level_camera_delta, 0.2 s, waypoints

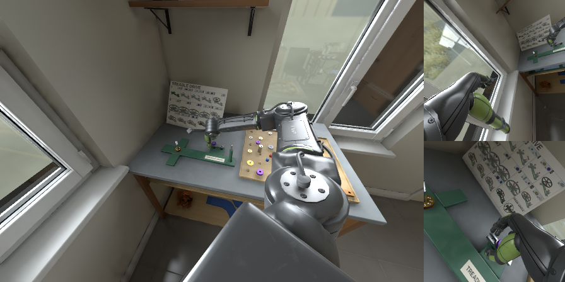R -16 559 597, 2 100 1, -9 -1 100, 40, tips 15 20 124, 23 74 125, 6 74 125, -10 40 66, -21 39 59. L -319 118 -161, -10 97 24, 35 26 -90, 96, tips 15 12 123, 21 -106 124, 4 -106 125, -13 -107 122, -28 -104 102. Base. Head -48 42. Camera 618, 0 67 74, 100 0 0

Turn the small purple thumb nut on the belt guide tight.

R522500488500500500499t500501500i500499500m500500500r500501500l500500500 L500500500 B500500500
